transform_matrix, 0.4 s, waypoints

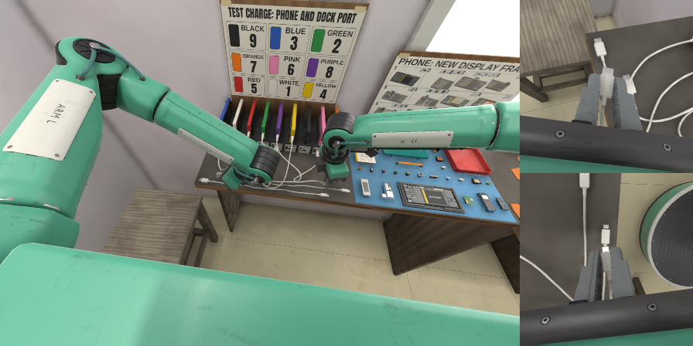R 521 -153 84, -2 -12 -99, -98 -21 4, 11. L 498 182 93, 28 65 -71, 92 -39 0, 15. Base. Camera 128 11 634, 58 8 -81, 14 -99 0
right matrix: 0.212 -0.977 -0.019 0.521 -0.971 -0.208 -0.122 -0.153 0.115 0.045 -0.992 0.084; gripper: 0.011
left matrix: 0.274 0.920 0.279 0.498 0.652 -0.391 0.649 0.182 0.707 0.004 -0.708 0.093; gripper: 0.015
base: 0.000 0.000 0.000

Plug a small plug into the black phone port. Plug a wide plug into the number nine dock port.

right matrix: 0.368 -0.917 0.155 0.535 -0.911 -0.323 0.255 -0.182 -0.183 -0.235 -0.955 0.104; gripper: 0.000
left matrix: 0.458 0.761 0.459 0.495 0.536 -0.649 0.541 0.060 0.709 -0.002 -0.705 0.103; gripper: 0.000
